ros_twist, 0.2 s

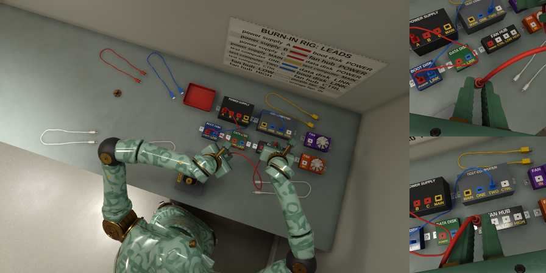R 684 -92 248, 56 14 -81, 25 -97 0, 11. L 547 42 274, 51 -24 -82, -42 -91 0, 11. Base. Camera 395 55 1272, 16 10 -98, 55 -83 1

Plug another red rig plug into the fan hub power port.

right_twist: {linear: {x: -0.003, y: 0.009, z: -0.209}, angular: {x: 0.00, y: 0.00, z: 0.00}}
right_gripper: {position: 0.000}
left_twist: {linear: {x: 0.000, y: 0.000, z: 0.000}, angular: {x: 0.00, y: 0.00, z: 0.00}}
left_gripper: {position: 0.000}
cmd_vel: {linear: {x: 0.000, y: 0.000}, angular: {z: 0.00}}
